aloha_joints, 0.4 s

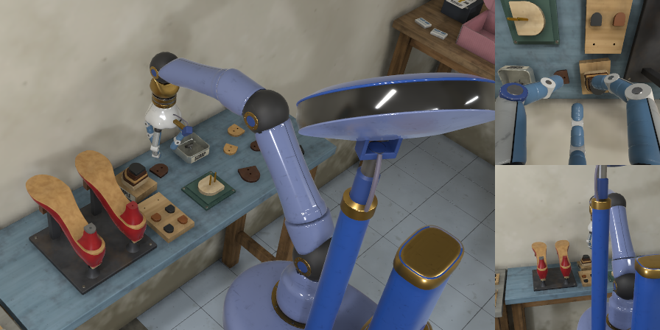R joints 2 32 0 77 0 71 -60, 589 -21 165, 1 -1 -100, 52 85 0, 43, tips 0 -30 146, 26 15 146, -26 15 146. Torso joints 479. Base. Camera -392 917 1373, 44 -59 -68, -73 -67 12
[0.033, 0.556, -0.005, 1.343, -0.005, 1.234, -1.054, 0.30, 0.000, -0.030, 0.146, 0.026, 0.015, 0.146, -0.026, 0.015, 0.146, 0.479, 0.000, 0.000, 0.000]

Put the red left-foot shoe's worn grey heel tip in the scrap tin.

[-0.123, 0.455, 0.032, 1.417, -0.019, 1.267, -0.862, 0.31, 0.000, -0.030, 0.146, 0.026, 0.015, 0.146, -0.026, 0.015, 0.146, 0.479, 0.000, 0.000, 0.001]
